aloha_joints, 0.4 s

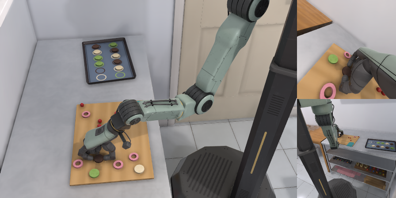R joints -64 22 94 -21 -83 31, 408 535 808, 2 1 -100, 88 48 2, 21, tips 22 28 128, 23 84 130, 8 52 89, -14 49 80. Torso joints 571. Base. Camera -112 1126 1796, 35 -66 -67, -89 -46 0
[-1.112, 0.377, 1.639, -0.365, -1.449, 0.547, 0.18, 0.022, 0.028, 0.128, 0.023, 0.084, 0.130, 0.008, 0.052, 0.089, -0.014, 0.049, 0.080, 0.571, 0.000, 0.000, 0.000]

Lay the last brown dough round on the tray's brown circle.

[-1.113, 0.376, 1.637, -0.366, -1.447, 0.547, 0.14, 0.022, 0.030, 0.129, 0.023, 0.078, 0.130, 0.008, 0.052, 0.090, -0.014, 0.049, 0.080, 0.571, 0.000, 0.000, 0.000]
